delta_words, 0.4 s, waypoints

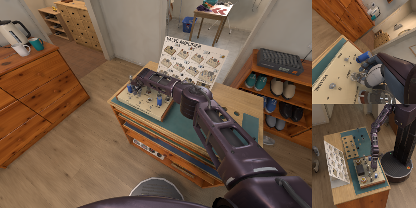R -108 515 504, 10 98 14, -73 -2 68, 12, tips 13 27 104, 21 51 105, 4 52 105, -9 36 47, -19 35 42. Base. Head 5 52. Camera 616, 0 79 62, 100 0 0

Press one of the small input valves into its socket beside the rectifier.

R down 1 away 1 tipaway 0 open 18t500491500i499510500m501508500r500499502l500499502 B500500500
